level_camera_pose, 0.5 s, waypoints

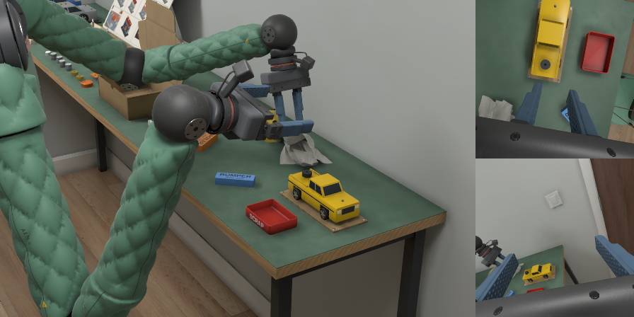R 76 494 1229, 77 20 61, 57 21 -79, 110. L 129 739 1768, 15 95 -27, -88 1 -47, 36. Base. Camera 935, 0 43 90, 100 0 0
R519623557577520561557521421110 L532685692515595473412501453036 B500500500

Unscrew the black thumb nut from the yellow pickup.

L543702686500600500404500471036
